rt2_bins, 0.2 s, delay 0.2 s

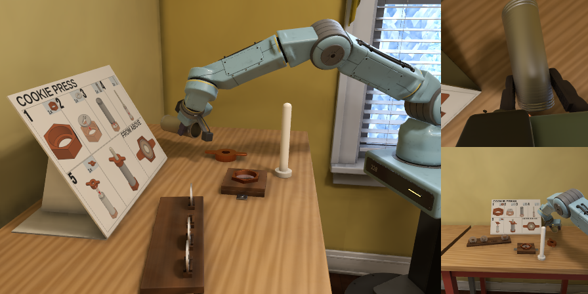R 766 -171 927, 22 -56 -80, -80 -57 19, 50. Base. Camera 918 922 1256, -23 -92 -33, -97 24 0

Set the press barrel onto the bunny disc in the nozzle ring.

0 109 153 147 113 167 192 110 128 128 128
